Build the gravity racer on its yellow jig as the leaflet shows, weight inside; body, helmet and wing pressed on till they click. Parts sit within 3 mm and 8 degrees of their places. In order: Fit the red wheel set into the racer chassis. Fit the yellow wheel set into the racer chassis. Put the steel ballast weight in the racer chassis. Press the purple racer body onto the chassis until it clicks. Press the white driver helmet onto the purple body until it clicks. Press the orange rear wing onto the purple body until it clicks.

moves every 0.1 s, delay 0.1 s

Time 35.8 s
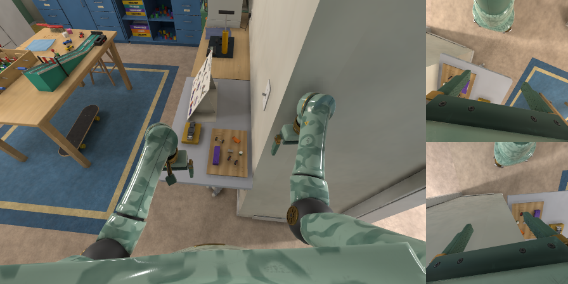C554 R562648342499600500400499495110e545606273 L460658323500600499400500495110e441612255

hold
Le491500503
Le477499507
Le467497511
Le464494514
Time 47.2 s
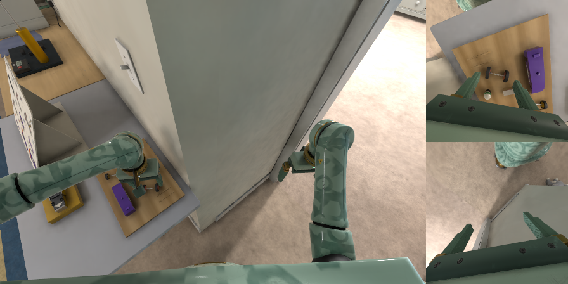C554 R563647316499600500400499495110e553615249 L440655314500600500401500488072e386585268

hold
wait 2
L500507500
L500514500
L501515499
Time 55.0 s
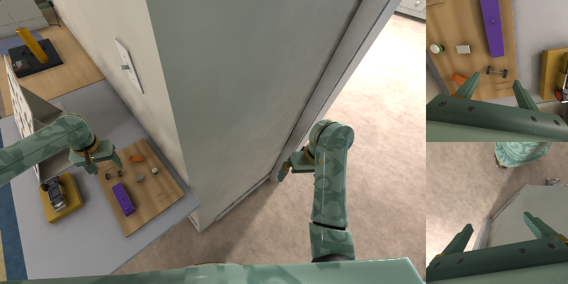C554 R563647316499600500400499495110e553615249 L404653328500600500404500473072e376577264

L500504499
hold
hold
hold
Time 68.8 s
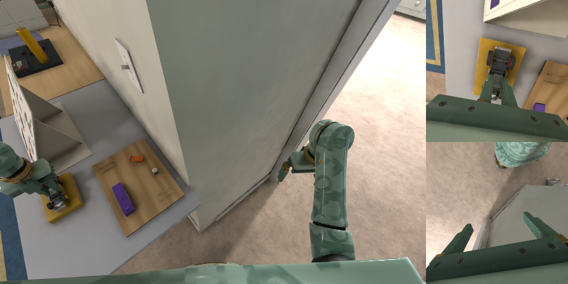C554 R563647317499600500400499495110e553615249 L363654309501600500579499562017e362565244

L497502498
L497502497
hold
hold
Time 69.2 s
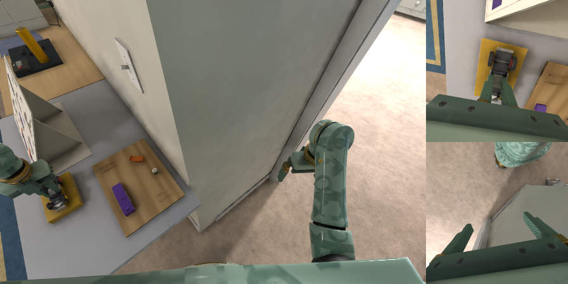C554 R563647316499600500400499495110e553615249 L363654308501600500579499562017e362565244

L501500500
hold
hold
L500500500500500500513
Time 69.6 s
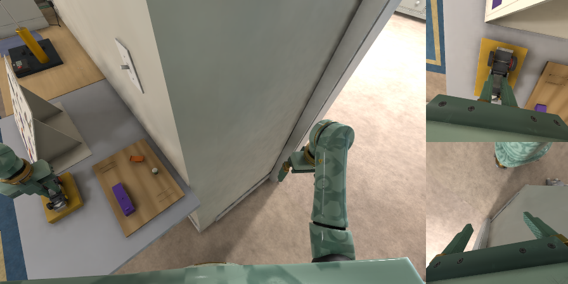C554 R564647316499600500400499495110e553615249 L363654308500600500579499562017e362565244

hold
hold
hold
L500496500
L500489500
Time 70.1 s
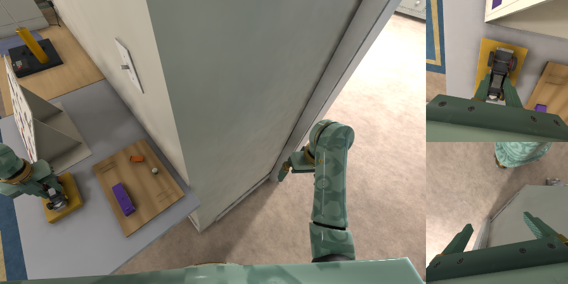C554 R563647316499600500400499495110e553615249 L363654308500600500579500562030e362565244

L505483499500500500522
L514480499
L527485498
L542495498
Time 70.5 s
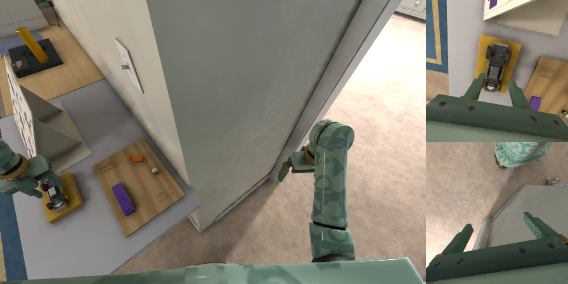C554 R564647316499600500400499495110e553615249 L367647308500600500579500562052e360562243

L553501497
L557503497
L557503497
L557503497
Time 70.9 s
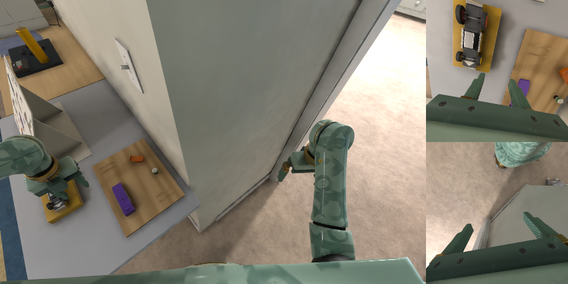C554 R563647316499600500400499495110e553615249 L390648306500600500579500562052e362565244

L553502497
L546502498
L536504498
L527507498
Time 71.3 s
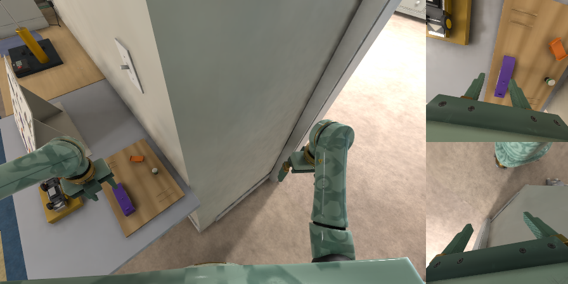C554 R563647316499600500400499495110e553615249 L412649305500600500579500562052e367573251

L518510499
L509511499
L503509499
L500506500
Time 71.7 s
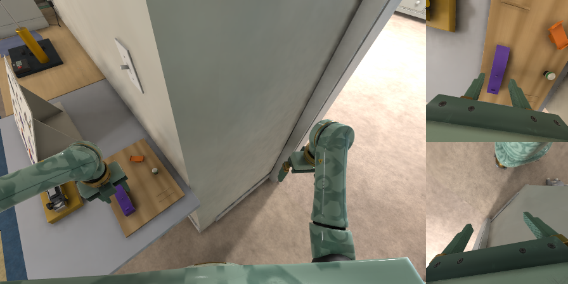C554 R563647316499600500400499495110e553615249 L418653305500600500579500562052e371578254

L500503500
hold
hold
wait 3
L500505500
